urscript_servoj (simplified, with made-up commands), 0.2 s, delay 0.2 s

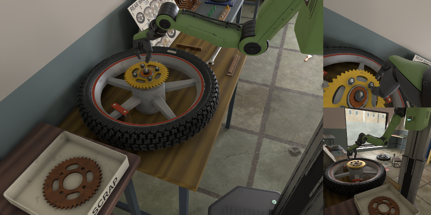R joints 14 16 94 -72 33, 570 -295 202, 7 6 -100, 86 -51 3, 13, tips 14 27 124, 16 66 125, 7 43 69, -10 42 61. Torso joints 896. Base. Camera 287 535 777, 19 -69 -70, -98 -21 -6
servoj([0.2515, 0.2799, 1.6377, -1.2653, 0.5762])
rq_move(221)
set_thumb([0.014, 0.027, 0.124])
set_index([0.016, 0.066, 0.125])
set_middle([0.007, 0.043, 0.069])
set_ring([-0.010, 0.042, 0.061])
set_torso([0.896])
set_base([0.000, 0.000, 0.0000])

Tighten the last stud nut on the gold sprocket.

servoj([0.2128, 0.2950, 1.7486, -1.3377, 0.2960])
set_thumb([0.015, 0.027, 0.124])
set_index([0.015, 0.067, 0.125])
set_middle([0.006, 0.043, 0.072])
set_ring([-0.010, 0.041, 0.066])
set_base([0.000, 0.000, 0.0006])
